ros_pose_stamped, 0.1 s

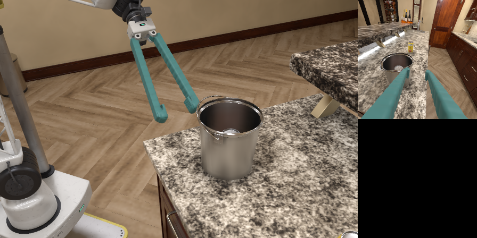R 632 169 194, 63 -52 -58, -63 -77 0, 77. Camera 960 -567 726, -33 75 -58, 92 38 -3
pose: {position: {x: 0.6315, y: 0.1690, z: 0.1942}, orientation: {x: 0.837, y: -0.300, z: 0.430, w: 0.154}}
gripper: {position: 0.0769}

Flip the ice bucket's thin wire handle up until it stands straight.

pose: {position: {x: 0.6356, y: 0.1695, z: 0.2029}, orientation: {x: 0.836, y: -0.300, z: 0.432, w: 0.154}}
